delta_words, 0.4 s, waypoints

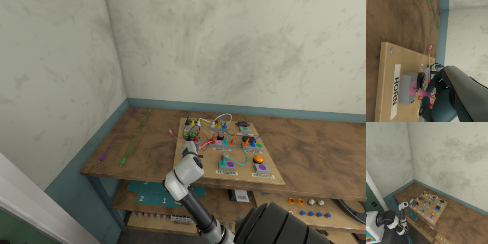R 82 513 431, 59 67 46, -58 -4 81, 1, tips 18 34 106, 19 56 108, 7 45 62, -10 43 56, -22 42 51. Base. Head -41 34. Camera 561, 2 60 80, 100 -4 0

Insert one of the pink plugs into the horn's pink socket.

R left 9 down 1 near 4 tipaway 0 close 1t501507497i502492495m500500501r500500500l500500500 B500500500
